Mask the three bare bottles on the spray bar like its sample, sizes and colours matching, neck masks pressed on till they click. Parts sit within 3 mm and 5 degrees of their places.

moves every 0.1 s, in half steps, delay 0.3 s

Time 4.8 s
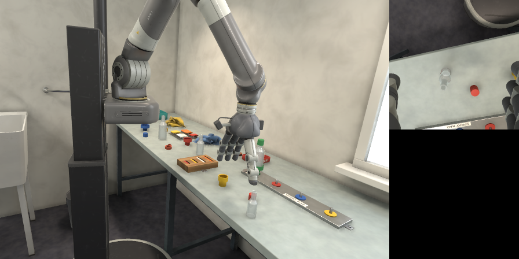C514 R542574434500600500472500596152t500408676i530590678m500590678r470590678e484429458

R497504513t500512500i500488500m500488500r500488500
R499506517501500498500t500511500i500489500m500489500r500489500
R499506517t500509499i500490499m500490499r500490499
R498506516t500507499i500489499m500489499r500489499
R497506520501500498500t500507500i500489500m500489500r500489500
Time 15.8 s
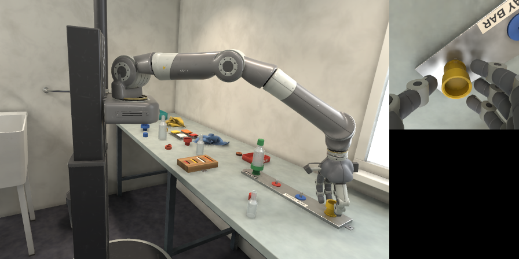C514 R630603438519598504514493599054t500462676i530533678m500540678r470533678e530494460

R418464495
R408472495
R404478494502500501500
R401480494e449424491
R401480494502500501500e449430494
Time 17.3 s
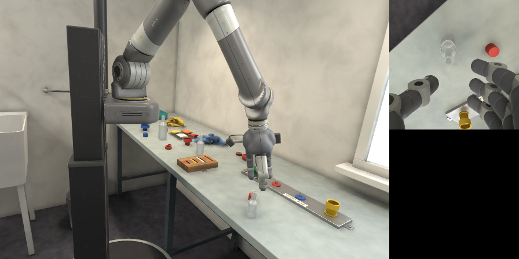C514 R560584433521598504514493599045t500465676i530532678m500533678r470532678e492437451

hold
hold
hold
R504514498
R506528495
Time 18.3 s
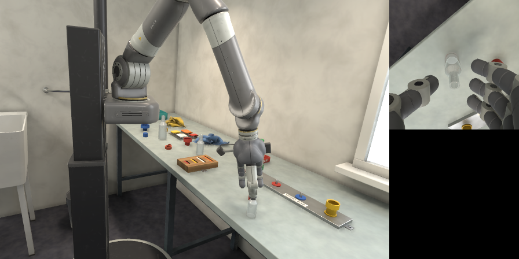C514 R555593432520598505514492599045t500465676i530532678m500533678r470532678e492440446

R504530498t500502500i500499500m500499500r500499500
R503516500t500507498i500496499m500496499r500496499
Rt500510496i500496498m500495498r500496498
Rt500512496i500493498m500492498r500493498
Ri500495499r500495499
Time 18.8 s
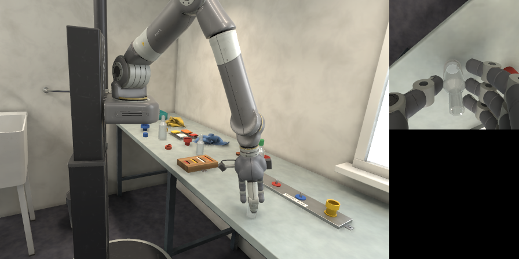C514 R557605432520598505514492599032t500472676i530526678m500527678r470526678e499450442

Rt500507498m500491498
hold
Ri500499500m500489497r500499500
hold
R500496500
R507482501
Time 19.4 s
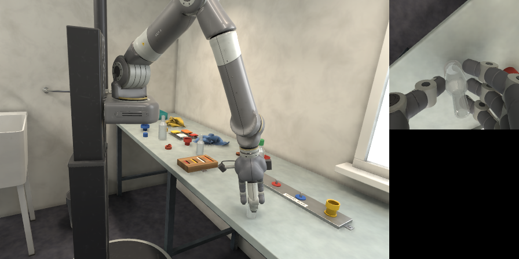C514 R557605432520598505514492599028t500477674i530520676m500528678r470520676e499450442

R519466502
R549458505
R579460508e526500535
R598468508502500501500e539512535
R601472510
R602474508
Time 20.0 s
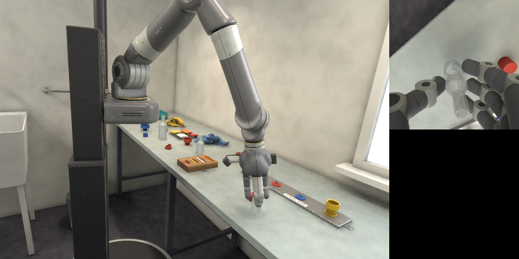C514 R565598432520598505514492599028t500477674i530519676m500528678r470519676e501448447

R604476510
R605478511
R605478511501498498500
R604480510
R604482507
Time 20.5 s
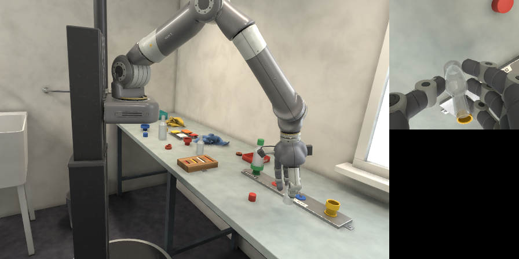C514 R591591435519598506514491599028t500477674i530519676m500528678r470519676e511454453

R599488509
R592494508
R566508506
R539518502
R518514499
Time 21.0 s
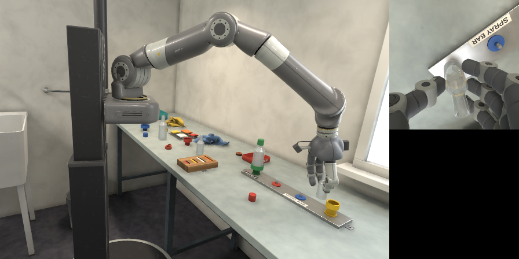C514 R619586437519598507513491599028t500477674i530519676m500528678r470519676e523471458

hold
hold
hold
hold
hold
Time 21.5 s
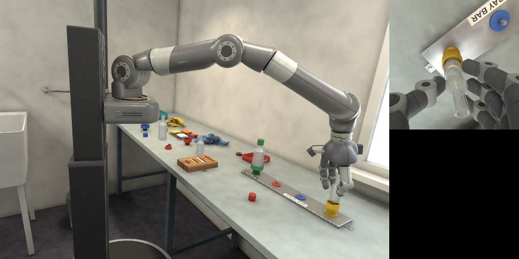C514 R630589438520598507513491599028t500477674i530519676m500528678r470519676e528484460

R498502499503500500500
R497504498506500499500t500506499m500488496
R497508498507500501500
R498508499
R500510500
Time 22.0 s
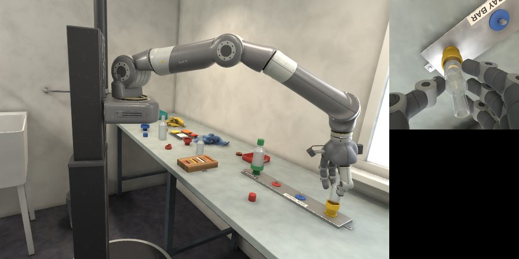C514 R630589438520598508513489599028t500477674i530519676m500527678r470519676e528484459

R499510502
R499510502
R500510500
R500510500
R500508500
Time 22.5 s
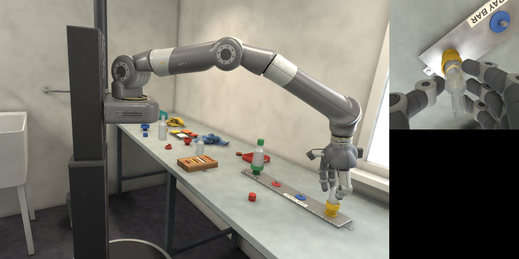C514 R629592438520597510513487598028t500476675i530519676m500527678r470519676e528487458

R500508500
R500508500
R500508500
hold
hold
